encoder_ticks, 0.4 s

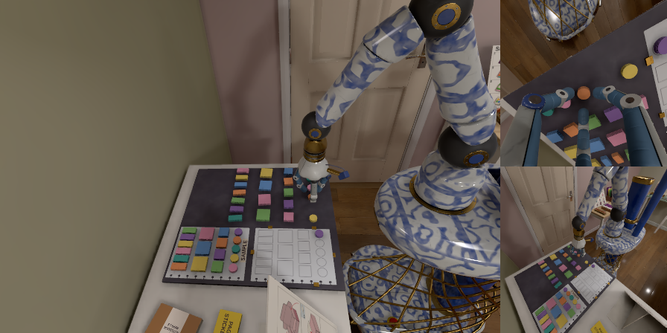R joints 2 21 -5 129 3 30 -39, 407 -39 40, 0 -1 -100, 86 51 0, 34, tips 0 -25 147, 22 12 147, -22 12 146. Torso joints 519. Base. Camera 473 565 715, 14 -72 -68, -99 -9 -11
2071,2283,1994,3514,2079,2393,1600,34,0,-25,147,22,12,147,-22,12,146,519,0,0,2048

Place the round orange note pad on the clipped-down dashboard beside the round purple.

2071,2313,1996,3515,2085,2363,1606,27,0,-21,147,18,10,147,-19,11,146,519,0,0,2048
